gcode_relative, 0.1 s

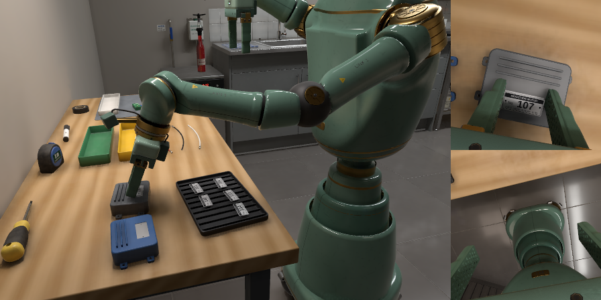R 412 -10 1139, 0 0 -100, 0 -100 0, 110. L 724 233 894, 39 -2 -92, -9 -100 -2, 44. Camera 682 895 1247, -22 -89 -40, -97 25 -3

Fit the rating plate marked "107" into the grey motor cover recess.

T2 G91 G1 X0.0 Y0.0 Z0.0 A0.0 B0.0 C0.0 S40.3
